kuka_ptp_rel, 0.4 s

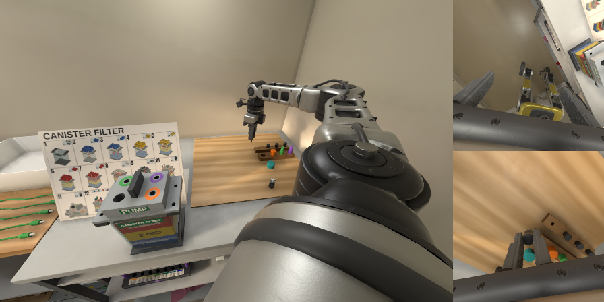R joints 85 87 -92 69 92 -83 -23, 348 -628 126, 0 -1 -100, 8 -100 1, 17. L joints 148 40 -115 101 134 -98 54, 362 178 417, 0 0 -100, 0 -100 0, 110. Torso joints 470. Base. Head -54 38. Camera 91 -70 506, 46 -64 -61, -81 -59 0

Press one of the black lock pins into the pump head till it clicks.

R: PTP_REL {A1 2.17, A2 -1.01, A3 5.51, A4 18.16, A5 -1.84, A6 -7.13, A7 11.81}
R: GRIP(7.6)
L: PTP_REL {A1 0.03, A2 0.02, A3 0.01, A4 0.05, A5 0.01, A6 0.00, A7 0.03}
